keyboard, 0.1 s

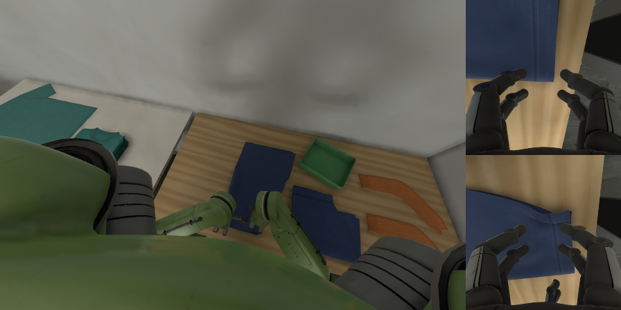R 109 711 87, 1 100 0, -39 0 -92, 48, tips 18 -32 147, 18 32 147, -18 32 147, -18 -32 147. L -35 716 82, 1 100 0, -25 0 -97, 48, tips 18 32 147, 18 -32 147, -18 -32 147, -18 32 146. Base. Camera 789, 0 88 48, 100 0 0

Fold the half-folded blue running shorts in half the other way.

R> a3 f6 s8 q1 L> a1 f4 s1
